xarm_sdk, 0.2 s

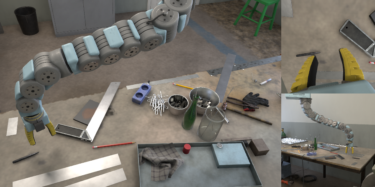R 614 -349 70, 0 1 -100, -85 53 1, 60. Base. Camera 1009 171 880, -68 -22 -70, -37 93 6
arm.set_servo_cartesian([614.5, -348.8, 70.2, 179.7, 0.2, -121.9])
arm.set_gripper_position(559)
base.move(0.0, 0.0, 0.0)

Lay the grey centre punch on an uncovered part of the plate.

arm.set_servo_cartesian([614.1, -349.5, 70.3, 179.7, 0.1, -121.9])
arm.set_gripper_position(553)
base.move(41.6, 38.2, -4.9)
